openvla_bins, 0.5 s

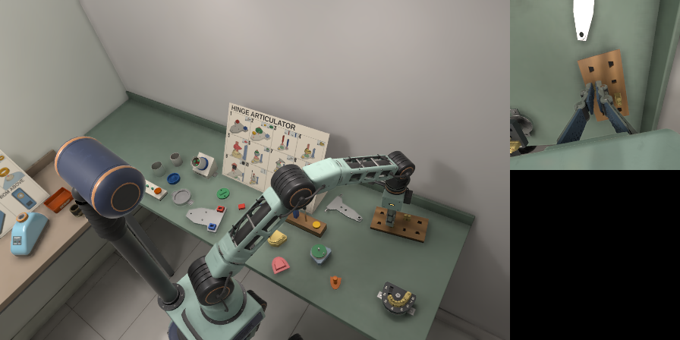R 468 172 1286, 18 66 73, 42 -72 55, 7. Base. Camera 1191, -18 -66 -73

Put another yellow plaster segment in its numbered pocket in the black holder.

120 110 96 131 139 140 0 128 128 128
